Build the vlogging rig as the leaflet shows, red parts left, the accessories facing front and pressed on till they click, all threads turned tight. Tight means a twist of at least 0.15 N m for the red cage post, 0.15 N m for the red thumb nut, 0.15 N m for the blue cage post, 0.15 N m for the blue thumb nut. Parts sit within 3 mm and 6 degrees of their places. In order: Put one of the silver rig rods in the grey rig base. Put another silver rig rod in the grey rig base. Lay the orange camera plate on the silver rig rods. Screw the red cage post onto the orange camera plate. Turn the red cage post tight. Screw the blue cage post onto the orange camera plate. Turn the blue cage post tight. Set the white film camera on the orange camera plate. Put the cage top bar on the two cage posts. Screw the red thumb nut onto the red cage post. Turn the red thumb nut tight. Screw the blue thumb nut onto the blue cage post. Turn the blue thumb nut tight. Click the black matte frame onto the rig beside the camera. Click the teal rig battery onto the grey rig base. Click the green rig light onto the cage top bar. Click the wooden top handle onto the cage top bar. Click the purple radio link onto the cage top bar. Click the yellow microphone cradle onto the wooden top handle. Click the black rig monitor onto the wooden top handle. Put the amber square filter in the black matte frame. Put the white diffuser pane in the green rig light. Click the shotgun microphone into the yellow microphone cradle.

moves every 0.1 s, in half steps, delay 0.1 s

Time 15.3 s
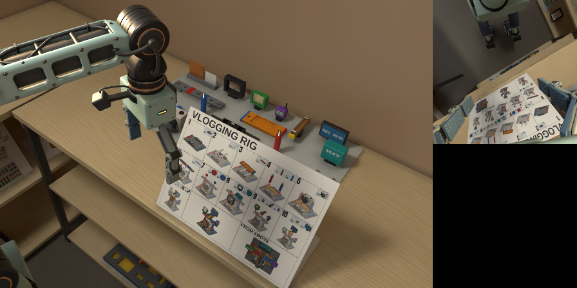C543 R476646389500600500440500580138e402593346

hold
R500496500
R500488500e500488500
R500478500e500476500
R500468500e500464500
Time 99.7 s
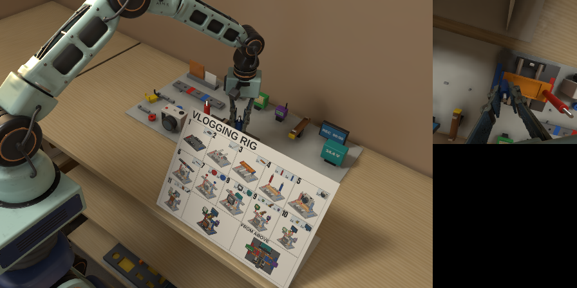C543 R529697480500600500402500521018e458586447

R500500500500616500500
R500500500500616500500
R500500500500618500500e482520529
R500498500500618500500
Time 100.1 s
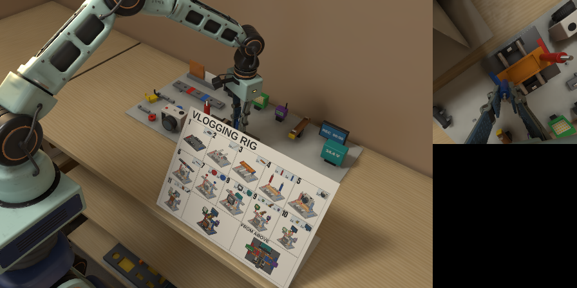C543 R528697480499600500454500589018e455589452

R500498500500616500500
R500498500500616500500
R500498500500616500500
R500498500500616500500
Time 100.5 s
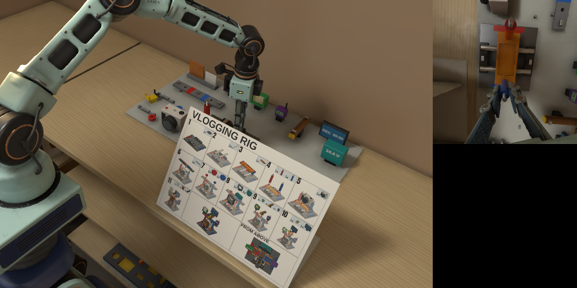C543 R528697480499600500540500592018e452593457

R500498500500616500500e485522522
R500498500500616500500
R501498502500618500500
R501498502500616500500
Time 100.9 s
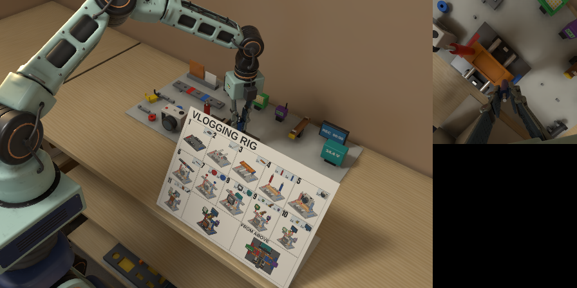C543 R528698480499600501596501527018e449597461

R501498502500614500500e487522517
R501498502500588500500
R501498502500544500500
hold
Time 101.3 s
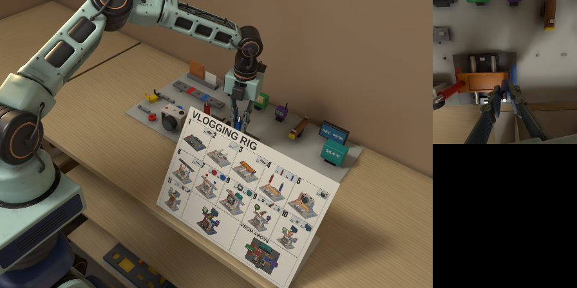C543 R528698480499600501590501457018e447601465

hold
R501498502500498500515
hold
hold
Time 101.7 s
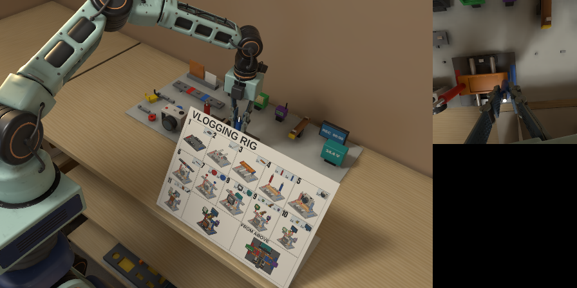C543 R528697480499600502589501455024e446601465

hold
R501500497500496500500
R501500497500476500500
R499500498500452500500
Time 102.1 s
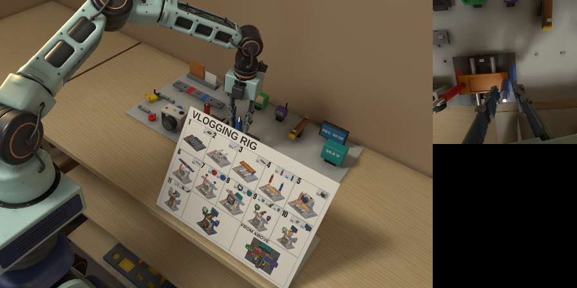C543 R529697480499600501591501458034e447601465

R500500500500442500500
R500500500500436500500
R500500500500416500500e507490492
R500500500500396500500
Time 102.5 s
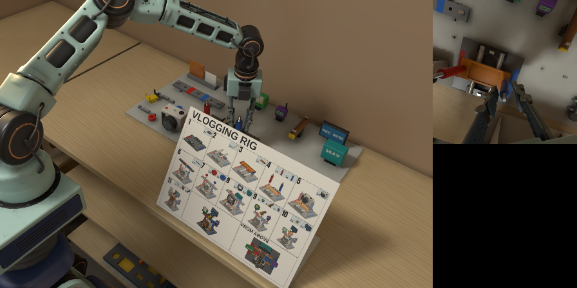C543 R529697480499600501600501504034e448599463

R500500500500386500500
R500500500499382498500
R500500500499384498500
R498500501498382501500e510486485
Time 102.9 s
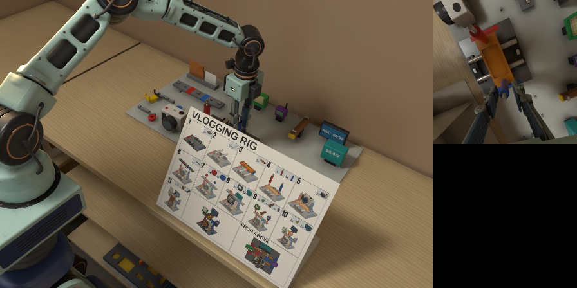C543 R528697480499600500562500578034e450595459

R502498499498382501500
R500500500500384500500
R500500500500384500500
R500500500500384500500e512486481
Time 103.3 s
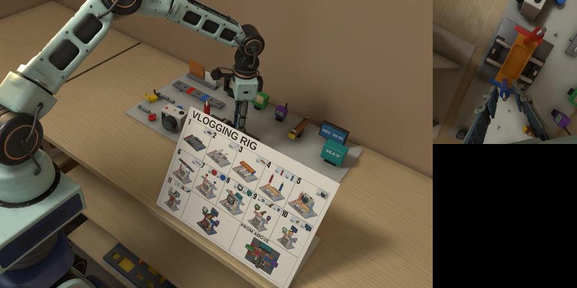C543 R529697480499600500479500598034e453591455

R501500502500386500500
R500500500500384500500
R500500500500386500500
R500500500500384500500
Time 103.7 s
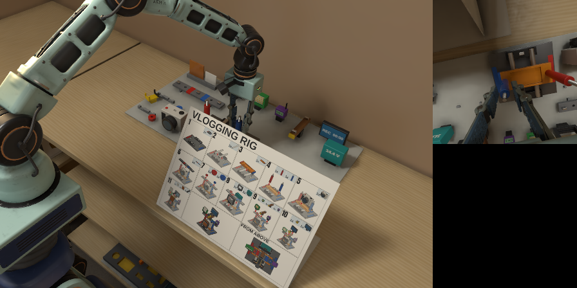C543 R529697480500600500411500546034e456588450

R497500499500384500500e515490478
R500498500500384500500
R500500500500384500500
R500500500500384500500
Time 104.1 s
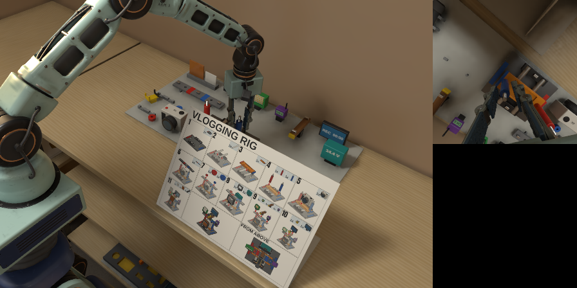C543 R529697480501600500408501461034e460585445

R499500498500384500500
R500500500500384500500
R500500500500384500500e516498477
R500500500500394500500
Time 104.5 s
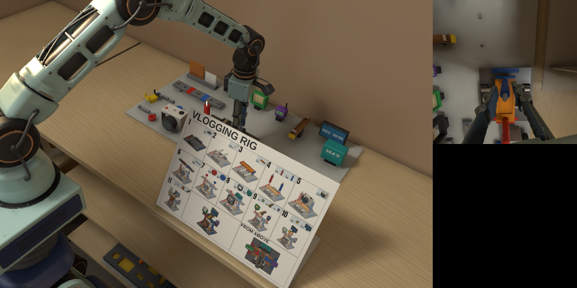C543 R529697480500600501472501404034e464584438

R497500499500434500500
R500500500500476500500
hold
hold
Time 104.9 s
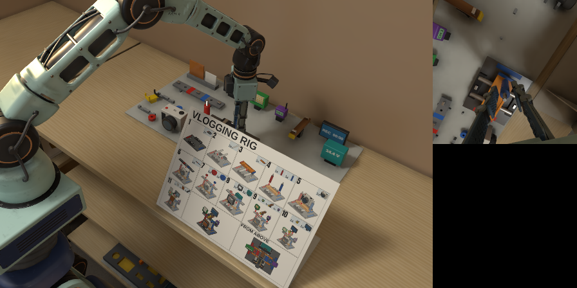C543 R529697480500600501513501401034e466584435

R499500498500500500466
hold
R500500500
hold
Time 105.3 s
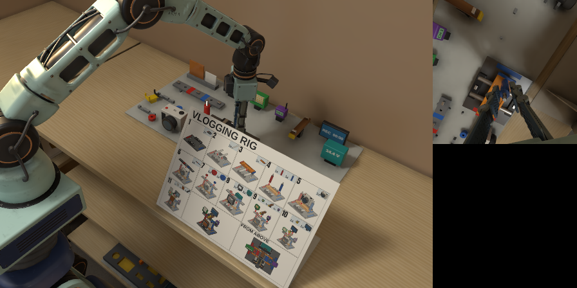C543 R529697480500600501513501401020e466583435

hold
hold
R500500500500504500500
R501500502500526500500
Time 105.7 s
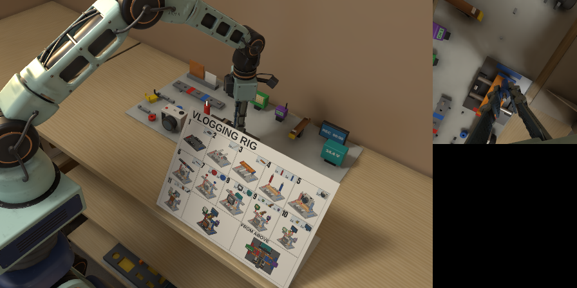C543 R529697480500600501512501401019e466583435

R501500502500548500500
R501500502500558500500
R501500502500564500500
R501500502500584500500
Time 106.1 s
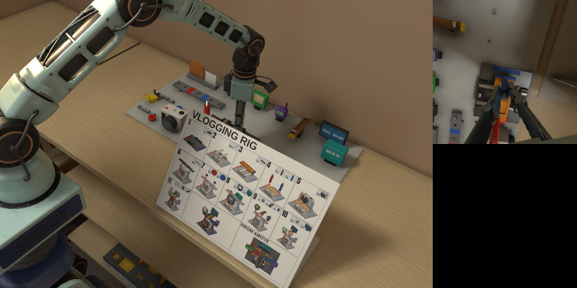C543 R529697480500600501477501403019e465584437

R501500502500604500500
R503500501500614500500e477506532
R503500501499614498500
R503500501499616498500
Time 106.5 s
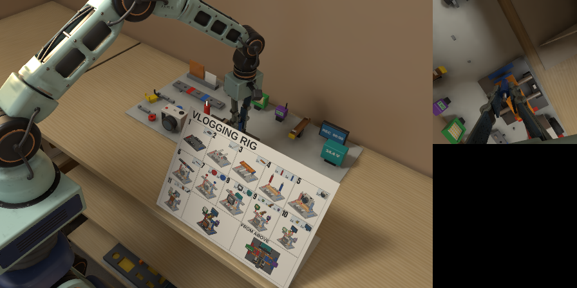C543 R529697480500600500415500448019e462585442

R503500501500616500500
R503500501500616500500
R503500501500616500500
R502500499500616500500e480516530
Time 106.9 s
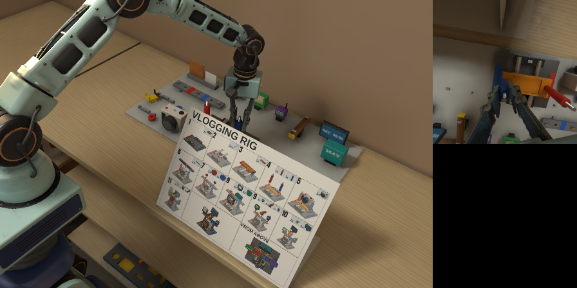C543 R529697480500600500405500532019e458587448

R502500499500618500500
R500500500500616500500
R500500500500616500500
R500498500500618500500
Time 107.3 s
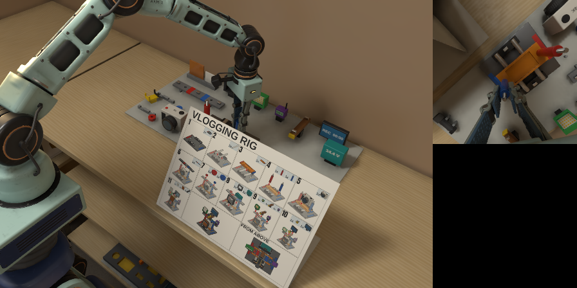C543 R529697480499600500464500593019e454590453

R500498500500618500500
R500498500500618500500e485520522
R500498500500616500500
R500498500500616500500
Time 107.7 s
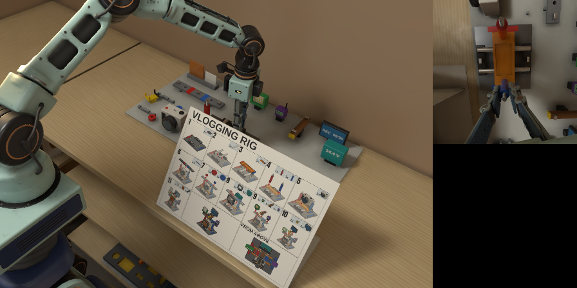C543 R529697480499600500550500587019e451594458

R500498500500618500500
R501498502500618500500e486522520
R501498502500616500500
R501498502500618500500
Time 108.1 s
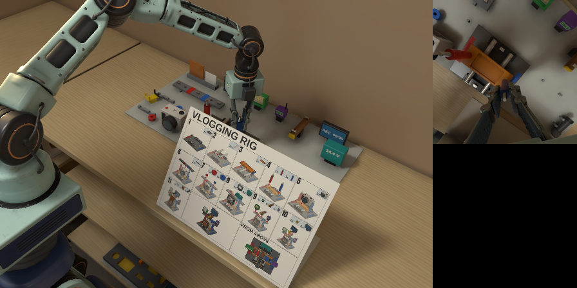C543 R528698480499600501599501516019e449598462

R501498502500608500500
R501498502500566500500
R501498502500524500500
hold
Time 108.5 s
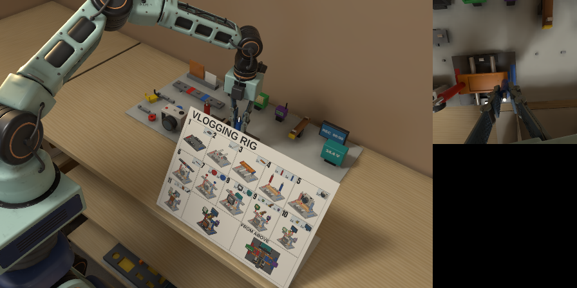C543 R528698480499600501589501455019e447601464

hold
R501498502500498500515
hold
hold
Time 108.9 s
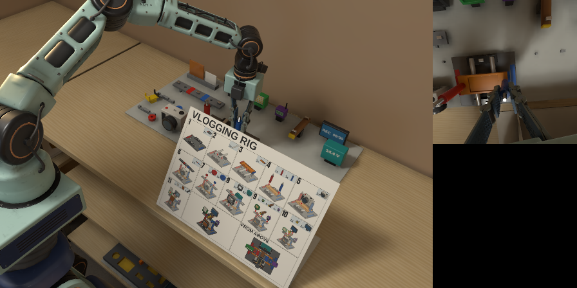C543 R528697480499600501589501455022e447601465

hold
R501500497500492500500
R501500497500452500500e503498498
R501500497500408500500
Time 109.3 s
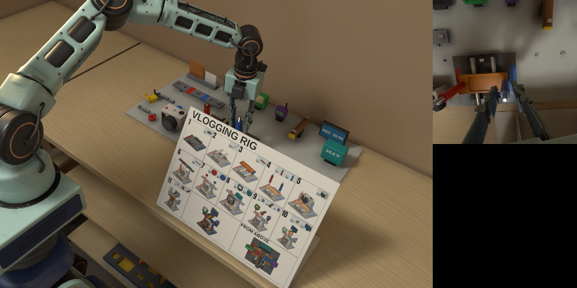C543 R529697480499600501592501461034e447601464

R500502500500386500500
R500500500498384501500
R500500500498382501500e512484484
R500500500500382500500
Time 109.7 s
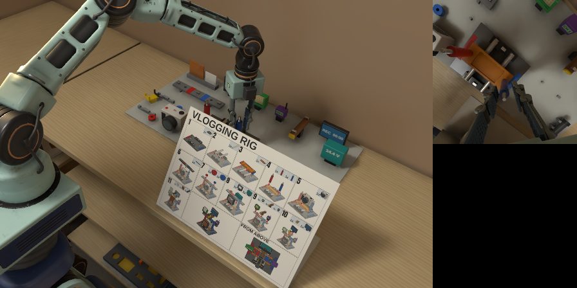C543 R529697480499600500590501543034e449597461

R500498500500382500500
R500498500500382500500e511484482
R501500502500382500500
R501502502500384500500
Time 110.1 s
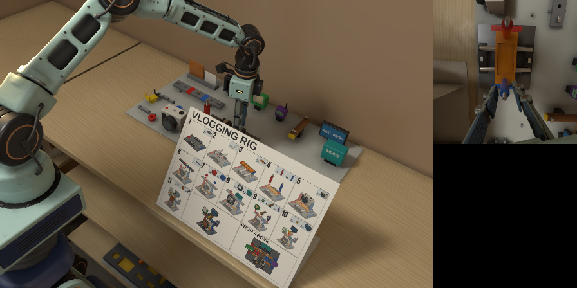C543 R529697480499600500524501597034e451594458

R500500500500382500500
R500500500500386500500
R498498501500384500500e513486483
R500500500500384500500
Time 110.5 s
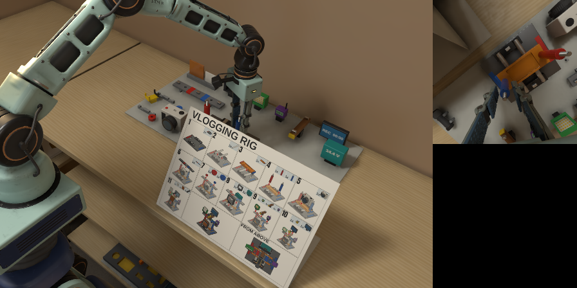C543 R529697480500600500440500580034e455590452

R498500501500382500500
R500500500500384500500
R500500500500382500500
R500500500500384500500
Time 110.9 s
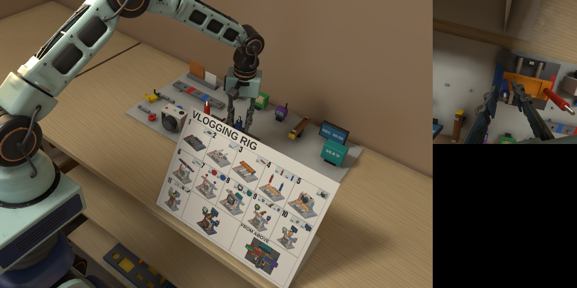C543 R529697480500600500400500504034e458586447

R499500498500382500500e515492478
R497500499500384500500
R498500501500384500500
R500500500500384500500
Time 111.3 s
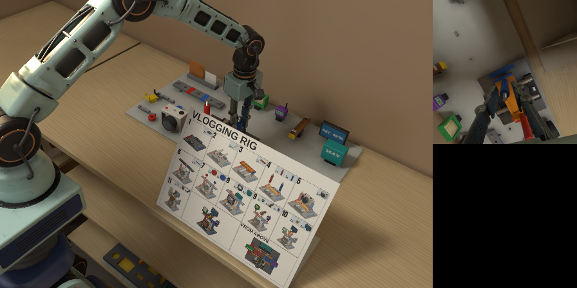C543 R528697480500600501434501425034e462584442

R502500499500384500500
R500500500500392500500
R500500500500434500500
R500500500500478500500
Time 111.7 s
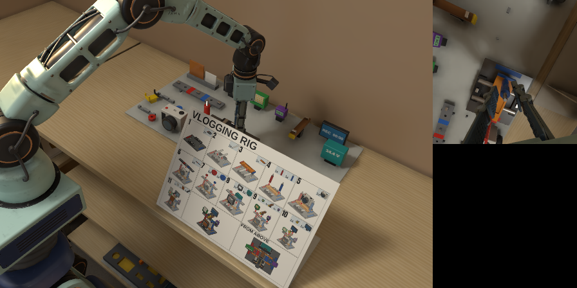C543 R529697480500600501509501400034e466584435

hold
hold
R500500500500500500466
hold
hold
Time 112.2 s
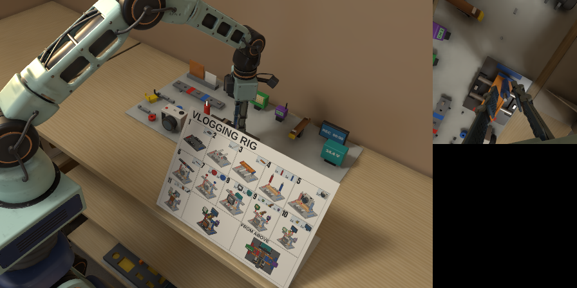C543 R529697480500600501513500401031e467584435

hold
hold
R500500500
R500500500500504500500
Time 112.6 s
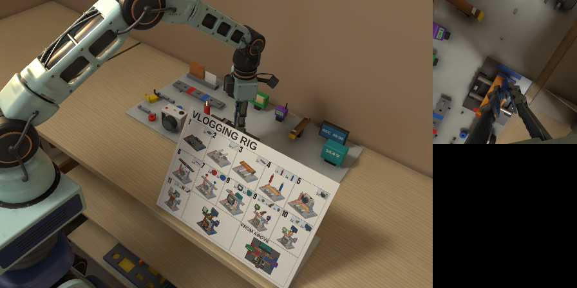C543 R529697480500600500513500401018e467584435

R500500500500526500500
R500500500500548500500
R501500502502556499500e486500520
R501500502502564499500
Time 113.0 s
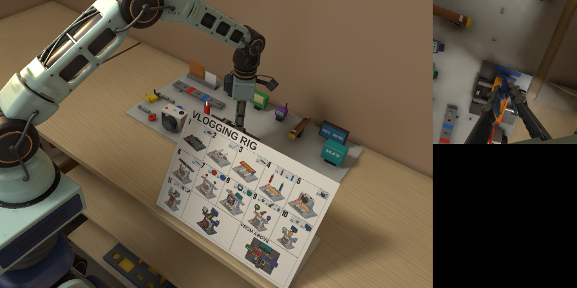C543 R529697480500600500489500401018e466584436

R501500502500584500500
R501500502500604500500
R500500500500614500500
R500500500499614498500
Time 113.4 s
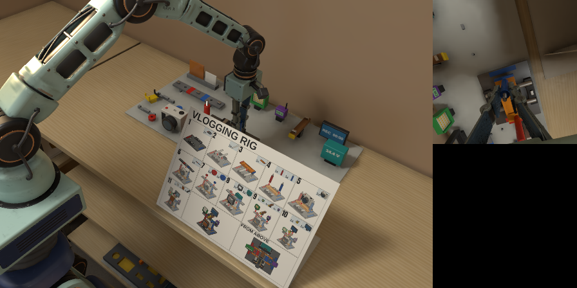C543 R529697480500600500428500430018e463584441

R500500500499614498500
R500500500500618500500e479512531
R500500500500616500500
R500500500499616498500
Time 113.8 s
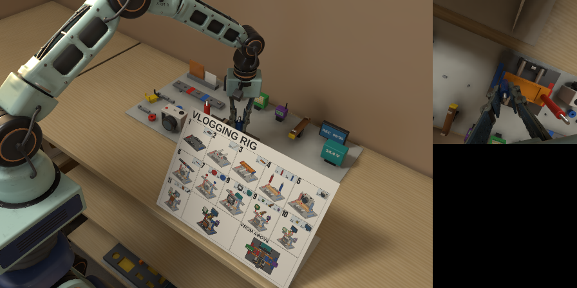C543 R529697480500600500401500511018e459586447

R500498500499616498500
R500498500500616500500
R500498500500616500500
R500498500500616500500e482520529
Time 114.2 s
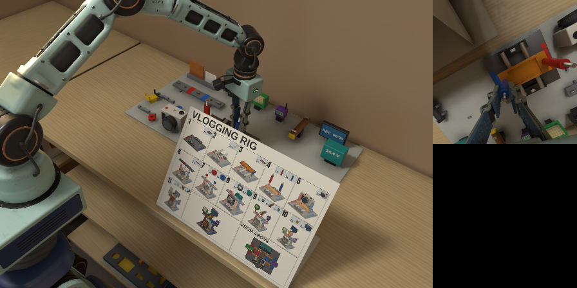C543 R528697480500600500445500583018e455589452

R501498502500618500500
R501498502500618500500
R500498500500618500500
R500498500500618500500
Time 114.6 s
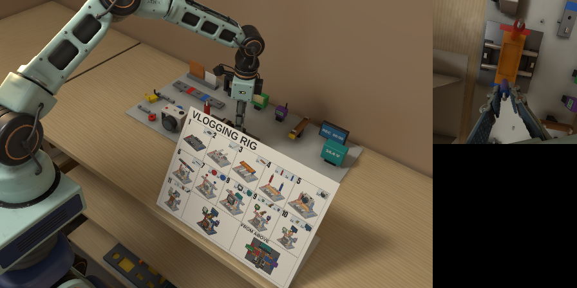C543 R529697480499600500529500596019e452593457

R501498502500618500500
R501500502500618500500e485524522
R501500502500618500500
R501500502500620500500
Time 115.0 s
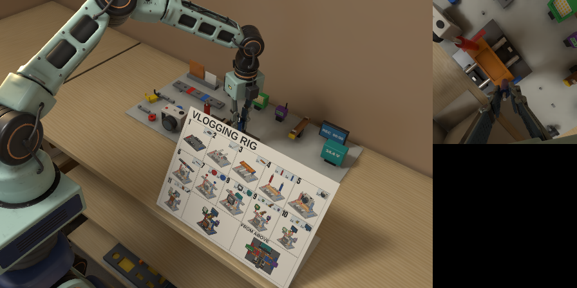C543 R528697480499600501592501539019e449597461

R501500502500620500500
R502500499500612500500
R501500497499570498500e491514512
hold
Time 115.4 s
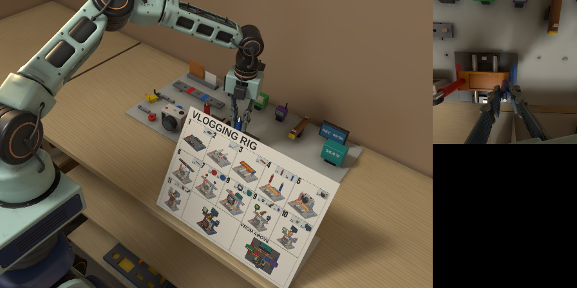C543 R529697480499600501592502460019e447601464

hold
hold
hold
R502500499500502500511
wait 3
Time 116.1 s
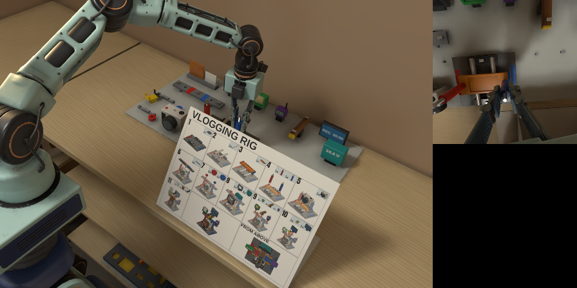C543 R528697480499600501590501455018e447602465

hold
R500500500
R498496501
R498474501
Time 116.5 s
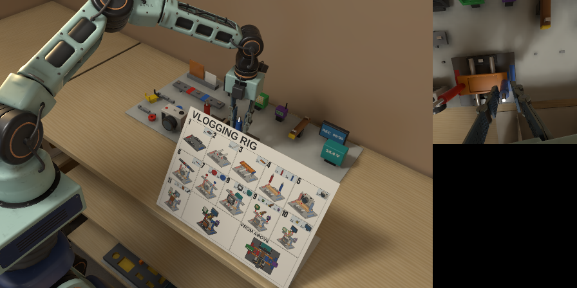C543 R529697480499600501589501455030e447602465

R498448501
R498428501500498500500
R490422503500494500500
R467438519500478500500e467466499
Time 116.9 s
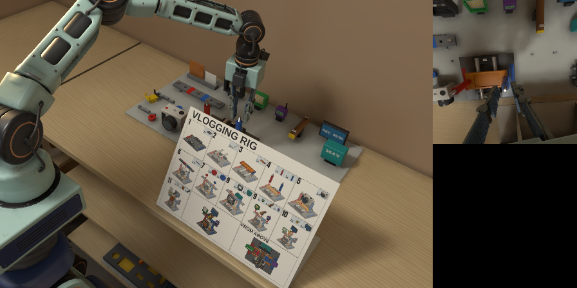C543 R528685480500600501590501456030e445597463

R441462534500460500528e448468507
R427482542498450501500
R422496545498446501500
R420508545498444501500
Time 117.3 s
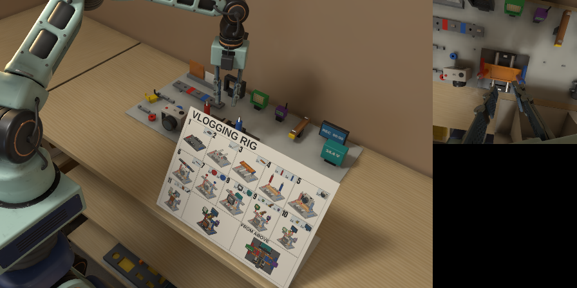C543 R515678487499600501599501485042e435589464

R417512548500442500500
R415510549499440498500
R412512551499438498500e442484504
R412514551498440501500e446490503
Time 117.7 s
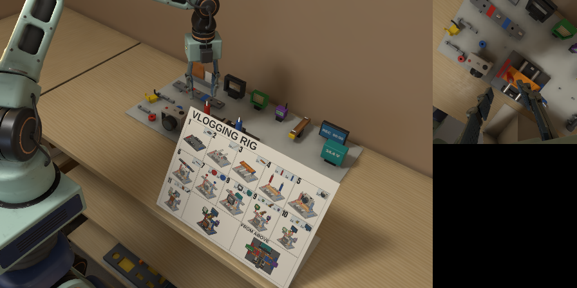C543 R497680498500600500595499530058e422583464

R414518550498440501500e454490501
R421526546500444500500e462494502
R426540543500448500500
R440556535498458501500
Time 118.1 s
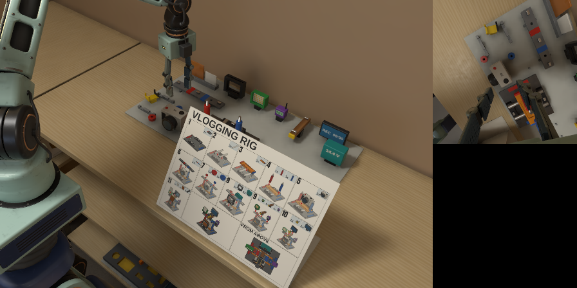C543 R479685508501600500573499568058e411581465

R455568526498468501500
R476566514500482500500
R490554506501492502500
R497530502
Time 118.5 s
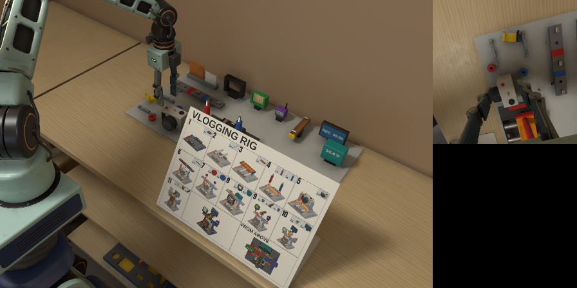C543 R470699513500600499558501582058e408585468

hold
hold
hold
R500518500
